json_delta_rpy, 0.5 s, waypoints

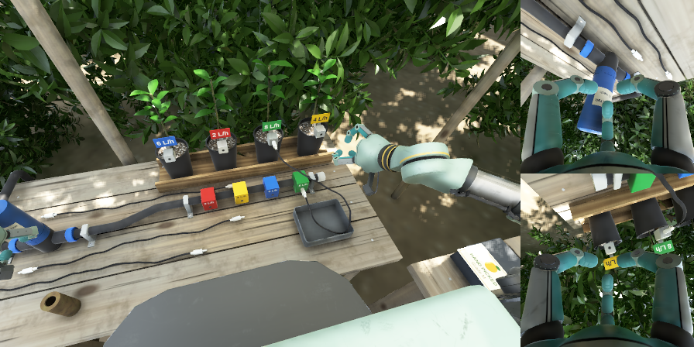R 507 -361 203, 81 14 -57, 32 71 63, 31, tips 0 -24 133, 20 12 133, -20 12 133. L 443 486 155, 42 14 -89, -87 32 -36, 31, tips 0 23 133, 20 -12 133, -21 -11 133. Base. Camera 98 -18 683, 61 -15 -78, -23 -97 0

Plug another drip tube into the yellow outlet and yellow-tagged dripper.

{"right": {"position": {"x": 0.2, "y": 0.6, "z": 0.0}, "thumb": {"thumb_x": 0.0, "thumb_y": 0.3, "thumb_z": 0.6}, "index": {"index_x": -0.1, "index_y": 0.0, "index_z": 0.1}, "middle": {"middle_x": -0.3, "middle_y": 0.1, "middle_z": 0.1}}, "left": {"position": {"x": 7.8, "y": 66.2, "z": -56.7}, "rotation": {"roll": -1.0, "pitch": 11.5, "yaw": 12.1}, "thumb": {"thumb_x": 0.0, "thumb_y": -0.1, "thumb_z": 0.0}, "index": {"index_x": 0.1, "index_y": 0.7, "index_z": 0.3}, "middle": {"middle_x": -0.7, "middle_y": -0.5, "middle_z": -0.2}}, "base": {"forward": 0.0, "left": -0.2, "turn_left": 0.0}}
